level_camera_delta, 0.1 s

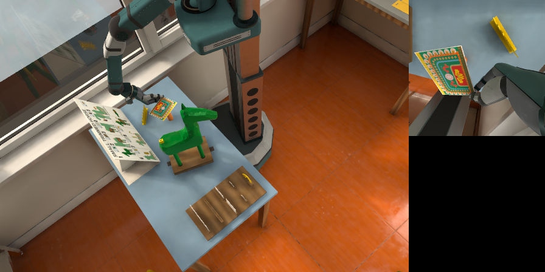R -408 1280 924, 98 13 13, -14 99 9, 0, tips 15 40 124, 17 51 125, 6 45 63. Base. Camera 2108, -13 88 47, 99 14 0

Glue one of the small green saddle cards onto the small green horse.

R498496497500499501500t502509497i502491497m500500500 B500500500
